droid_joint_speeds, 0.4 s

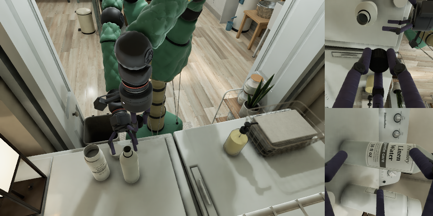R joints -20 68 55 22 133 31 -106, 680 292 105, 59 76 -27, -25 49 83, 102. L joints 9 41 11 52 -20 74 166, 667 336 305, -1 -1 -100, -18 -98 1, 30. Torso joints 439. Camera 930 556 754, -59 -31 -75, -53 85 6

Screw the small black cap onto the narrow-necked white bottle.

[-0.10, 0.89, -0.97, -0.24, -0.30, -0.25, 0.42, 0.00, 0.01, 0.00, 0.01, 0.00, -0.01, -0.03, 0.00, 1.00, 0.000]
